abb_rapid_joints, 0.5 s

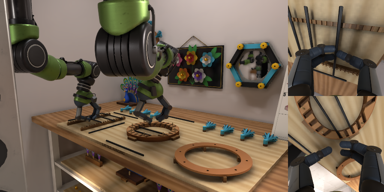R joints -28 1 95 28 -112 62, 392 -22 825, 13 -6 -99, 87 -47 14, 17, tips 0 -18 129, 12 17 131, -12 17 131. L joints 24 -8 95 -10 -109 -25, 368 353 768, 27 0 -96, -96 0 -27, 2, tips 0 9 128, 12 -10 130, -12 -10 130. Torso joints 694. Base. Camera -181 -543 1048, 70 70 -17, 70 -71 -2
T_ROB_R: MoveAbsJ [-27.6,0.9,94.6,28.2,-111.9,62.4], vmax, fine, tool0;
T_ROB_R: g_MoveTo 17.0;
T_ROB_R: Set_thumb [0.0,-17.5,129.1];
T_ROB_R: Set_index [11.5,16.5,130.6];
T_ROB_R: Set_middle [-11.5,16.7,130.7];
T_ROB_L: MoveAbsJ [23.9,-8.3,95.0,-10.4,-108.9,-25.4], vmax, fine, tool0;
T_ROB_L: g_MoveTo 1.9;
T_ROB_L: Set_thumb [0.0,9.4,128.3];
T_ROB_L: Set_index [11.5,-9.5,130.3];
T_ROB_L: Set_middle [-11.5,-9.6,130.3];
Set_torso [694.3];
Set_base [0.0,0.0,0.0];

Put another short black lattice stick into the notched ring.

T_ROB_R: MoveAbsJ [-20.1,-12.6,107.1,37.5,-103.5,79.9], vmax, fine, tool0;
T_ROB_R: g_MoveTo 17.1;
T_ROB_R: Set_thumb [0.0,-17.6,129.0];
T_ROB_R: Set_index [11.5,16.8,130.6];
T_ROB_R: Set_middle [-11.5,16.2,130.6];
T_ROB_L: MoveAbsJ [24.0,-8.4,96.5,-10.6,-110.5,-25.8], vmax, fine, tool0;
T_ROB_L: g_MoveTo 0.0;
T_ROB_L: Set_thumb [0.0,4.9,125.5];
T_ROB_L: Set_index [11.5,-5.6,128.3];
T_ROB_L: Set_middle [-11.5,-5.6,128.3];
Set_base [0.2,0.2,0.0];
